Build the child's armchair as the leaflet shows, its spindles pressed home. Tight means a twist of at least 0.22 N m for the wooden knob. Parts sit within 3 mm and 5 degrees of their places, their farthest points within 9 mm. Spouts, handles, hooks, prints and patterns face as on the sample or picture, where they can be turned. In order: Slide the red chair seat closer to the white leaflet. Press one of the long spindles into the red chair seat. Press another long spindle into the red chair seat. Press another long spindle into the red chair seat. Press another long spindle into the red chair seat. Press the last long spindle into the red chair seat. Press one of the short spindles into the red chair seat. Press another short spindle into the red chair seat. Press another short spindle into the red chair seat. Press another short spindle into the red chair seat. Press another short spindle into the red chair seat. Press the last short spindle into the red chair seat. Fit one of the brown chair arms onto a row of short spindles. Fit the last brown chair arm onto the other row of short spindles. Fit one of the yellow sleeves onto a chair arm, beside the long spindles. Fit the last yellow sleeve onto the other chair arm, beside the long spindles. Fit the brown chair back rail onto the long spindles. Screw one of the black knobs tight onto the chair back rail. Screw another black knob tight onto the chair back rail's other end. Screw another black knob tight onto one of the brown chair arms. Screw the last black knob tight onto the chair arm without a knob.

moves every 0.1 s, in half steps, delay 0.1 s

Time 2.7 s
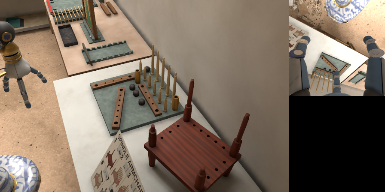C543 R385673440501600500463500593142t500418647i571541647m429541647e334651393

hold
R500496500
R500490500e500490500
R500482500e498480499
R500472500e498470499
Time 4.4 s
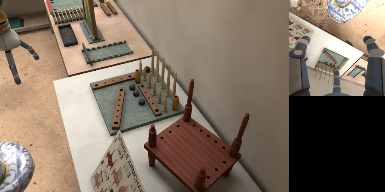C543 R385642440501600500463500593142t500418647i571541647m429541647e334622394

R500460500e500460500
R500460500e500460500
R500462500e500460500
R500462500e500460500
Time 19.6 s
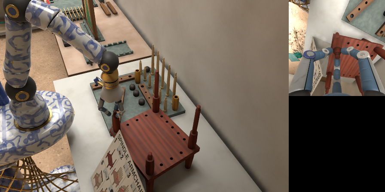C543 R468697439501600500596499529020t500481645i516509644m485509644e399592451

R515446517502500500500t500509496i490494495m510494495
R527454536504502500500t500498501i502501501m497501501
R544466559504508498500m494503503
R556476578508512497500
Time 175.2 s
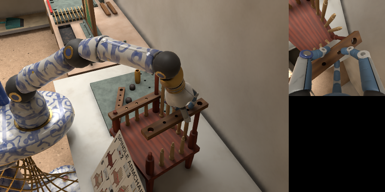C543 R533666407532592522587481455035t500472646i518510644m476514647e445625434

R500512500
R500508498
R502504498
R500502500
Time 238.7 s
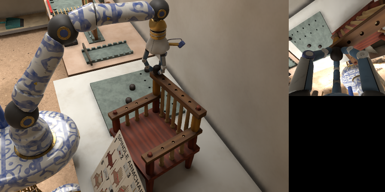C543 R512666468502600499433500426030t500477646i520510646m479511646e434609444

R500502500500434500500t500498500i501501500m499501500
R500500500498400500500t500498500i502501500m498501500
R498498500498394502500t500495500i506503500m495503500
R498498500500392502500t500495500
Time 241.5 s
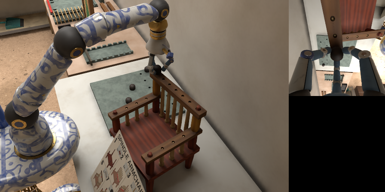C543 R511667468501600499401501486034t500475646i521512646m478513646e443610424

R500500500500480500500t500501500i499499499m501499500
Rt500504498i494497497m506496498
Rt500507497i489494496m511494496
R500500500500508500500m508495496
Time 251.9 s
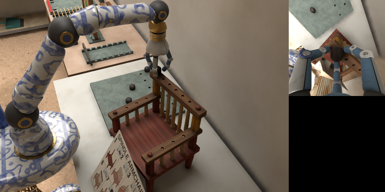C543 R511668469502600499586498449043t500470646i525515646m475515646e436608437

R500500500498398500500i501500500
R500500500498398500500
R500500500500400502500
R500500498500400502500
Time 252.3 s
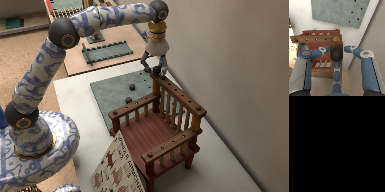C543 R512668469502600499597498524044t500470646i526515646m474515646e438608434

R500500498500398502500t500502500i498499500m502499500
R500498500500398502500i497498499m503498499
R500500502498400500500t500505499i492496498m507496498
R500500500498400500500t500501500i499500500m501500500
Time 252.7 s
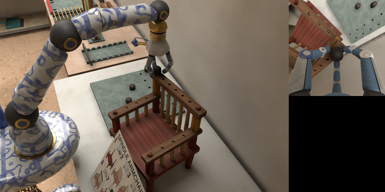C543 R512668469502600499552500586037t500472646i523513646m477513645e439608431

R500498498500398500500t500503499i496498499m504498499
R500500500500398502500t500506498i493496497m507496497
R500500500498406502500t500509497i490494496m510494496
R500500500500442500500
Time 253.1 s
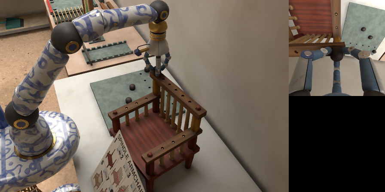C543 R512668469501600499478502598030t500476645i519512645m480511644e441609429

Ri491494496m509496497
R500498500500498500500
hold
hold
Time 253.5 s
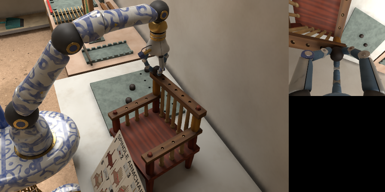C543 R512668469502600499470501595029t500476645i519512645m481510645e441609429

R500500498500542500500t500508497i489493495m511495495
R500500500500582500500t500511496i486491493m515493493
R500500500500594498500t500511496i484492493m514491493
R500500500500596498500
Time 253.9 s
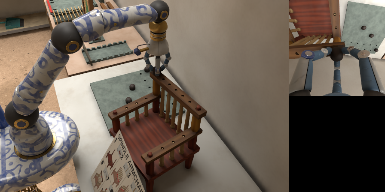C543 R512668469502600499519501598028t500477645i520510645m482512644e440608430

R498500500502596500500
R500500500502596500500
R500500500500596498500i484493493m514491493
R498500500500596498500
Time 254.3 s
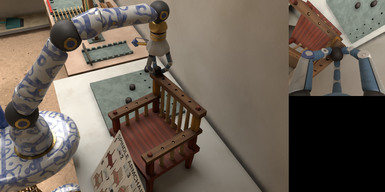C543 R512668468502600499580499560028t500477645i519510645m482511645e438608433

R498500500500596498500
R500500500502596500500
R500500500502596500500
R500500500500596498500
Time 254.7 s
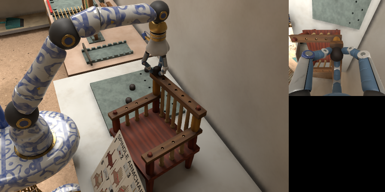C543 R512668468501600499599499490028t500478645i519511645m481511645e437608436

R500500502500596498500
R500500502500592498500i484494492m514490492
R500500502500568500500
R500500500500544500500
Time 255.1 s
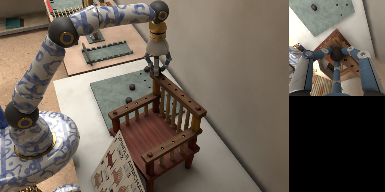C543 R512668468501600499570498429028t500478645i518511645m481511645e436608438

R500500500500532498500
R500500500500530498500
R500500502500530500500
R500500502500530500500
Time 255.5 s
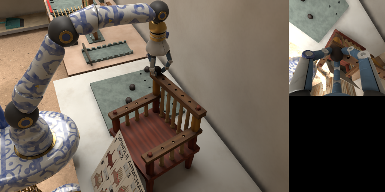C543 R512668468501600499554498416028t500478645i519511645m481511645e436608439

R500500500500530498500
R500500500500530498500
R500500502500530500500
R500500502500530500500
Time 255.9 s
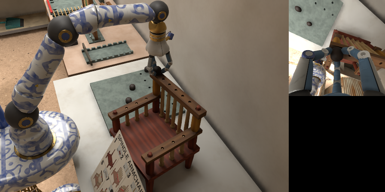C543 R512668468502600499533498406028t500478645i519511645m482512645e435608440

R500500500500530500500i483495492m513488492
R500498500500528500500
R500498502500522500500
R500500502500514498500i482497492m512486492
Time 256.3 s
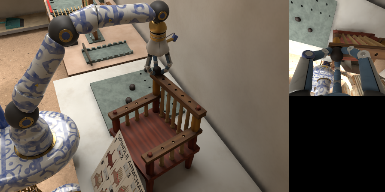C543 R512668468501600499514499401028t500478645i519510645m482513645e435609441

R500500500500512498500
R500498500500510500500
R500498500500510500500
R500500500500512500500
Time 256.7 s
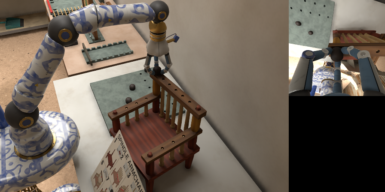C543 R512668468502600499506499400027t500478645i519510645m482513645e435608441

R500500500500512500500i481498492m511485492
R500498500500510500500
R500498502500510500500
R500500502500512500500
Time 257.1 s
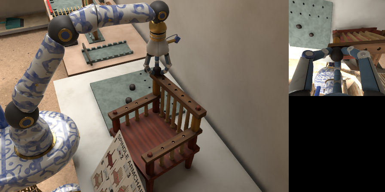C543 R512668468501600499499499400028t500478645i519511645m482513645e435609441

R500500500500512500500i481498492m511484492
R500500500500498500500
hold
R500500500500500500500
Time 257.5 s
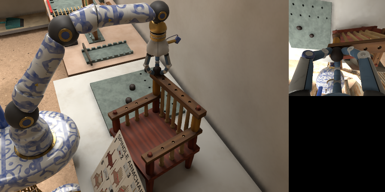C543 R512669468501600499498499400027t500478645i518512645m482512645e435609441

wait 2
R500498502t500509496i485497493m510487493
Rt500504499i493499498m504494498
R500496500t500499500i501500500m500500501
R500494500t500499500m499500500
R500490500t500498500i501501500m499500500
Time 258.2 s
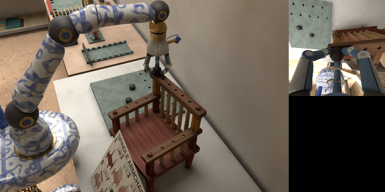C543 R512668468501600499498499400031t500477646i520512646m480513646e435609441

R498482500t500498500i501501500m499500499
R498468500500498500500t500496500i503502500m497502499
R496458500500492502500t500499499i501501499m499501499
R492456501500478504500t500496500i504502500m496502500
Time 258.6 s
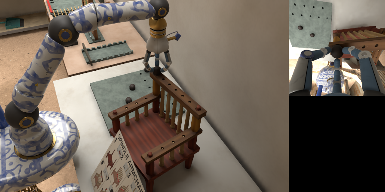C543 R511663469501600499499499400036t500473645i522514646m478514645e435609441

R488460501502466504500t500496501i505502501m496501501
R482470503502456506500m496501501
R477478506501448508500t500498501i503501501m497501501
R477496514501444508500
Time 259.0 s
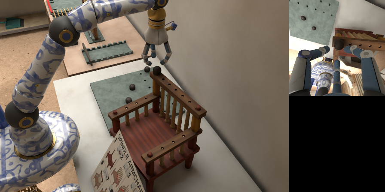C543 R508655469498600499527500404044t500470646i526516646m474515646e436609440

R478512523501442508500t500499500
R477530534501442510500t500499500i501500500
R477546544501444510500
R478556549501444508500
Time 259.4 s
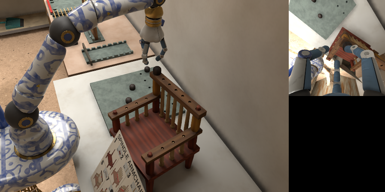C543 R502661477491600497570504429047t500468646i527516646m473516646e436610442

R476556548501444508500
R476556548501444508500
R477560546503444508500
R477566544503444508500
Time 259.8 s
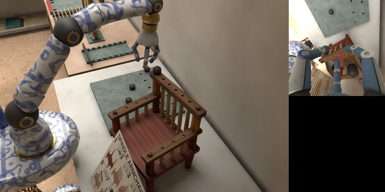C543 R498672486487599493591509460047t500468646i528516646m473516646e438614447

R475572542501444508500
R475578540501444508500
R475582538503444508500
R475584538503444508500
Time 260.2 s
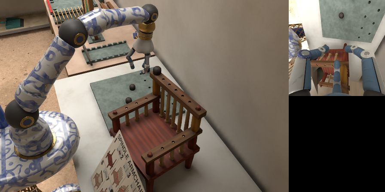C543 R492689496485598488599516503047t500468646i528516646m473516646e440619453

R475584536502444506500
R475584536504444506500
R475584538503444508500
R475582536501446508500
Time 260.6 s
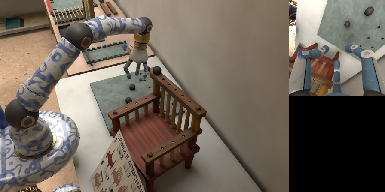C543 R487708504485597483587521545047t500468646i528516646m473516646e442627460

R475582536501446508500
R473584538503444508500
R475584536504446506500
R480578531502454504500
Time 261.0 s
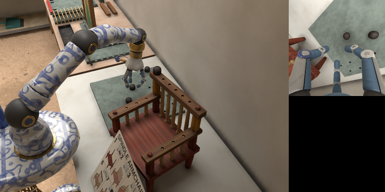C543 R481727512487597478558525577047t500468646i528516646m473516646e444638467

R484570521502464504500
R489554513502478504500
R496538506502490502500
R500522502
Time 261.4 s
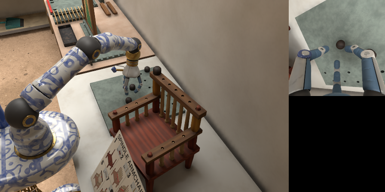C543 R478741517489596475538527589047t500468646i528516646m473516646e444647471

R500510500
hold
hold
hold
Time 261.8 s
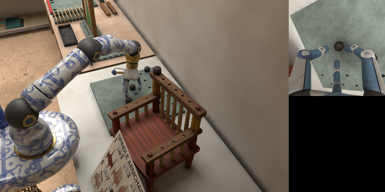C543 R478743517490596476537526589047t500468646i528516646m473516646e444647472

hold
R496506498
R494514494
R494522494
R496528498500502498500
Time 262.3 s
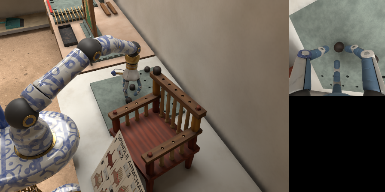C543 R477746516490596476537526589047t500468646i528516646m473516646e444648472

R498532500
R498532498500500500500t500502500i498499500m501499500
R500526500t500505500i496498500m503498500
R500520500i496498500
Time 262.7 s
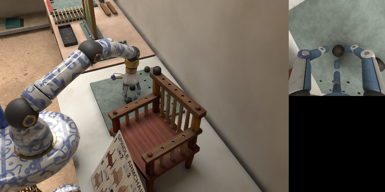C543 R477752516490597476538526589045t500469646i527515646m473516646e445652473

R500510500t500504500i496498500m503498500
R500504500t500504500i496498500m503498500
Rt500504500i496498500m503498500
Rt500504500i496497500m503498500
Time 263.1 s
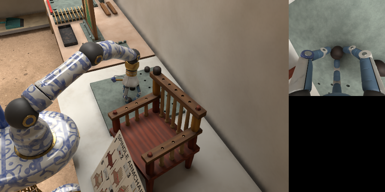C543 R477755516490597476538526589035t500475646i522513647m477513646e445653473

Rt500499500i500499500m503498500
Ri501500500m503498500
Rt500504499i495497498m503498499
Rt500509497i490495496m507496497
